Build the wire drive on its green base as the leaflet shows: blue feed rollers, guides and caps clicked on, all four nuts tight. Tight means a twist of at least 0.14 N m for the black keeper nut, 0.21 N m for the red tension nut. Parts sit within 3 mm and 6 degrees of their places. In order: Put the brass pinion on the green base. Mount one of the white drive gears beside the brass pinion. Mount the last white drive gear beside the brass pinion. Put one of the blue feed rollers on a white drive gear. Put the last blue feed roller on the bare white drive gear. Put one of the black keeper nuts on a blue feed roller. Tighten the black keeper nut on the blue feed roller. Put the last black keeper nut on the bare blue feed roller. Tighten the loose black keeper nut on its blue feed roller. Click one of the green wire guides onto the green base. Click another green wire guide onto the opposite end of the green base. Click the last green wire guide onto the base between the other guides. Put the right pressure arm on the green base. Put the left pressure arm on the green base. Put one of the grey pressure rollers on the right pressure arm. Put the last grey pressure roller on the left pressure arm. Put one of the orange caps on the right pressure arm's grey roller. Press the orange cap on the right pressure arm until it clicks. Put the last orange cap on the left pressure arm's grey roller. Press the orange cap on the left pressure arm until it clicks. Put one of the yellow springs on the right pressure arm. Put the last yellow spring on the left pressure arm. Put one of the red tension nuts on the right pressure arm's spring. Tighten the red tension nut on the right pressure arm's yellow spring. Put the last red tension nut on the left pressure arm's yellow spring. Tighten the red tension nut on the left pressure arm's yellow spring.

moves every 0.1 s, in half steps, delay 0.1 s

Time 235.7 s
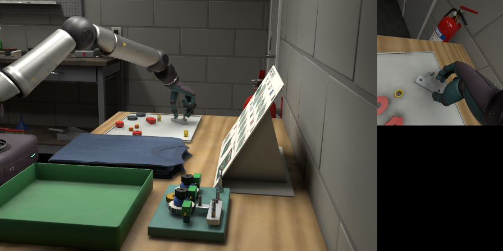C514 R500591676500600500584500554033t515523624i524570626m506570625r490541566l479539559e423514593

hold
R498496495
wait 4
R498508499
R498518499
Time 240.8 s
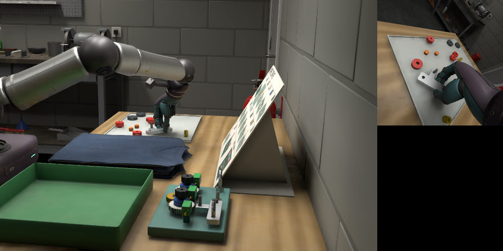C514 R484594634500600499454500589019t515529624i524563626m506563625r490542556l478541551e447525543

R498510499
R498514499
R498510499
R496506498
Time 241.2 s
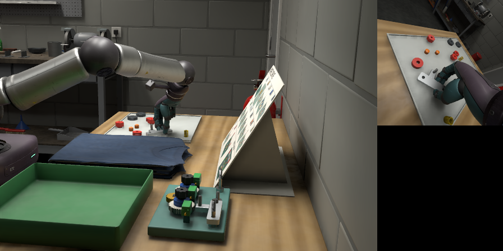C514 R484596634500600499454500589019t515529624i524563626m506563625r490542556l478541551e447526543

hold
hold
R499500497503502499500
hold
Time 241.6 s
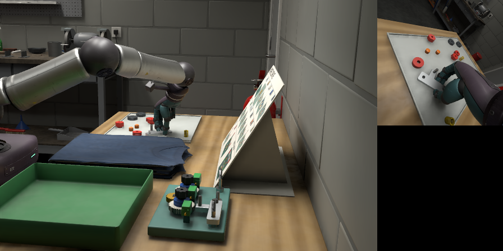C514 R484597634500600500454500589019t515529624i524563626m506563625r490542556l478541551e447526543

hold
R498500499500500500500
hold
hold
R498498499t501510498i499495499m500496499
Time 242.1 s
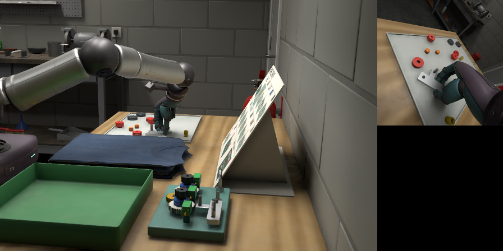C514 R484597634500600500454499589019t515529624i524563625m506563625r490542556l478541551e447526543

R498496499t500501500i500501500m500499500
R498490499t500498500i500502500m500502500
R499484497500502500500t500496500i500504500m500504500
R499478497500514500500t500495500i500507500m500506500r500499502l500499501
R497476497500530500500t500496500i500506500m500506500l500499504
